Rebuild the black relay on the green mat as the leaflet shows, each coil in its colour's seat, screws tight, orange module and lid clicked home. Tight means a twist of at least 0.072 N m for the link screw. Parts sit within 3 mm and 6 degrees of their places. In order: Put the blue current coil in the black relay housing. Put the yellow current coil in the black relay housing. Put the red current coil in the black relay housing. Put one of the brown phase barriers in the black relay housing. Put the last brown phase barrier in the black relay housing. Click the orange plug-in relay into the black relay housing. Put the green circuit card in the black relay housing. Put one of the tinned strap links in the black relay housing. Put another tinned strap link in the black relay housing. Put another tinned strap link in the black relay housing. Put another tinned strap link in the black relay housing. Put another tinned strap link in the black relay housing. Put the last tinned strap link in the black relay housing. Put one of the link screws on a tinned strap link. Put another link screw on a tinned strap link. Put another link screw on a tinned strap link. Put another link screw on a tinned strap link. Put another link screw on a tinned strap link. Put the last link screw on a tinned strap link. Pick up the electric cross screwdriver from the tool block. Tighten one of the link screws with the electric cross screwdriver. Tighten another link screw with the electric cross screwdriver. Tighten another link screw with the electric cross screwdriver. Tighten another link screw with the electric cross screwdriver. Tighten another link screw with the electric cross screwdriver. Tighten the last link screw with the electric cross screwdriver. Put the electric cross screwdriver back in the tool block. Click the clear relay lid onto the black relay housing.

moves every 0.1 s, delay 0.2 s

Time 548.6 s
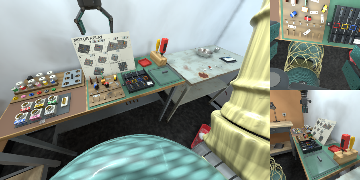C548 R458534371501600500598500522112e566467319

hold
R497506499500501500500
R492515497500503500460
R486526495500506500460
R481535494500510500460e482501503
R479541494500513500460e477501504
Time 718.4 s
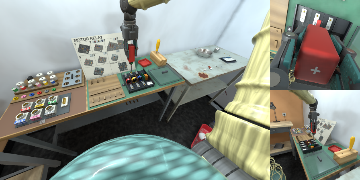C548 R495569394501600499593499537042e593483331

hold
hold
hold
hold
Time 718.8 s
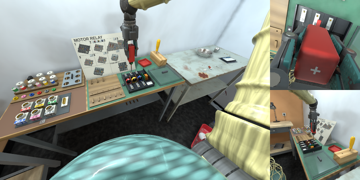C548 R495569394501600499593500537042e593484331

hold
hold
R500507500
hold
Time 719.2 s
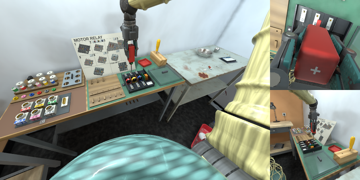C548 R495569394501600499593500537042e593484331

hold
hold
hold
hold
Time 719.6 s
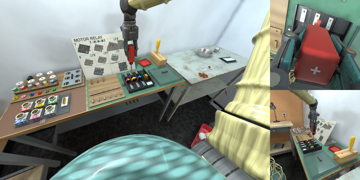C548 R495569394501600499593500537042e593484331

hold
hold
R500506500
hold
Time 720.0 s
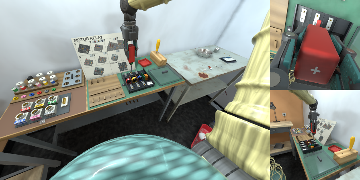C548 R495569394501600499593500537042e593484331

R500506500
hold
R500506500
hold
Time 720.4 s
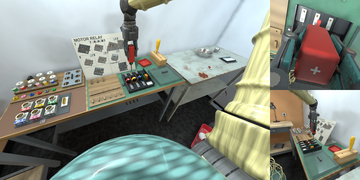C548 R495570394501600499593500537042e593484331

hold
hold
hold
hold
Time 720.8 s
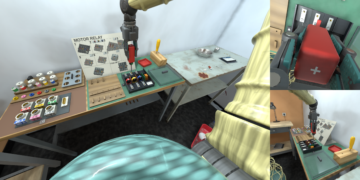C548 R495570394501600499593500537042e593484331

R500505500
hold
hold
hold
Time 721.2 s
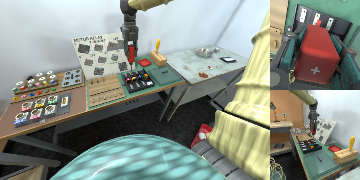C548 R495570394501600500593500538042e593484331

hold
hold
hold
R500505500
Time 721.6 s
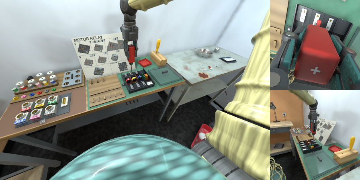C548 R495570394501600499592499539042e593484331

R500504500
R500502500500500500500
R500498500500497500500
R500491500
R498484499
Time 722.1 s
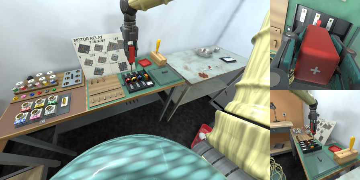C548 R495570394501600499592500539042e593484331

R491483496500501500500e495496498
R484488493500502500500e490496500
R479496493500503500500e484495501
R478500492500503500500
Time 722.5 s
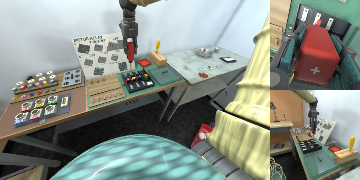C548 R492564393501600499592500540042e591482330

R483504493500502500500
R491506496
R497504498
hold
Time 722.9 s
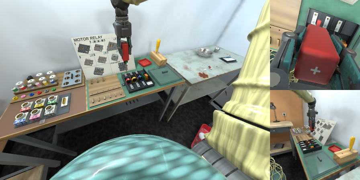C548 R485565390501600499593499537042e585481331

hold
hold
R499501500
R499504500
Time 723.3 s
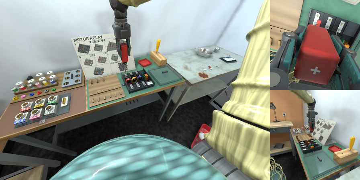C548 R484566389501600499593500537042e585481331

R500505500
R500505499
R500505499
R500505500
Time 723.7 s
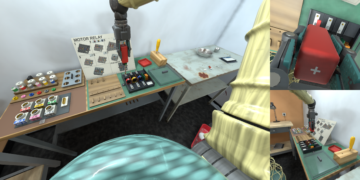C548 R484568389501600499593500537042e585481332

R500505500
hold
R500506500
hold
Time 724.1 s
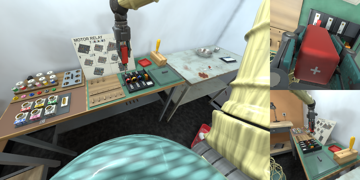C548 R484569389501600499593500537042e585481332

hold
hold
hold
hold
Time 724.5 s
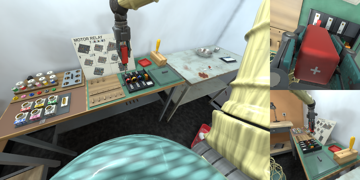C548 R484569389501600499593499537042e585481332

R500506500
hold
hold
hold
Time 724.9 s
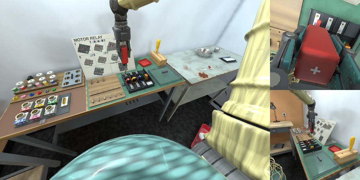C548 R484569389501600500593499537042e585481332

hold
R500506501
hold
R500506500
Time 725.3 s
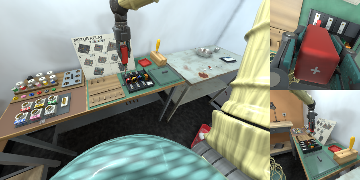C548 R484569389501600499593500537042e585481332

hold
hold
hold
hold
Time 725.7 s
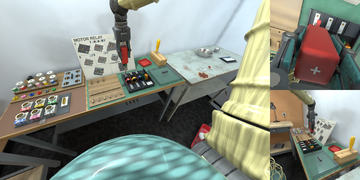C548 R484569389501600499593500537042e585481332

R500506500
hold
hold
hold
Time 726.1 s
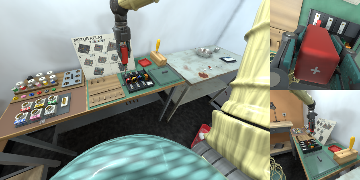C548 R484569389501600499593500537042e584481332

hold
hold
hold
hold
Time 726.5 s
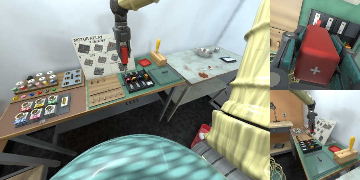C548 R484570389501600499593500537042e584481332

hold
hold
hold
hold
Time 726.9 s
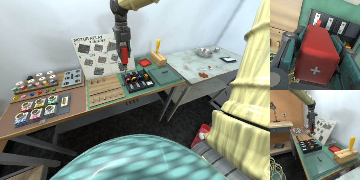C548 R484570389501600499593500537042e585481332

R500505500500501500500
hold
hold
hold
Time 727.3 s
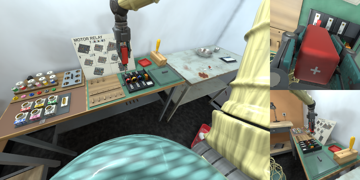C548 R484570389501600499593500537042e585481332

hold
hold
hold
hold
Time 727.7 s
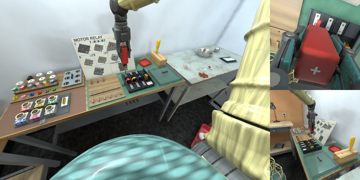C548 R484570389501600499592500539042e585481332

hold
hold
R500502500500499500500
R500499500500497500500e503504503
R500492500
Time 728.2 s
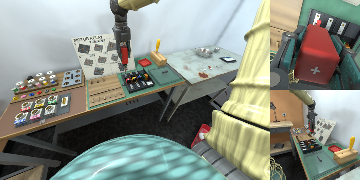C548 R484570389501600499592500539042e585481332

R501484498
R504478488500500500500
R508479477500501500500
R514485463500502500500e522490478
